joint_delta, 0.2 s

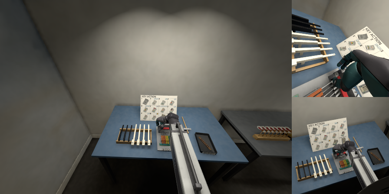R joints 2 86 42 25 -57 -45, 652 61 135, 0 0 -100, 82 57 0, 35, tips 15 22 122, 24 72 123, 6 73 123, -8 31 78, -18 32 70. Torso joints 693. Base. Camera 43 174 872, 83 2 -56, 3 -100 0

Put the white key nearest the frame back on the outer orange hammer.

R495501504536457416499t500500500i500501500m500500500r500500499l500500501 B500500500
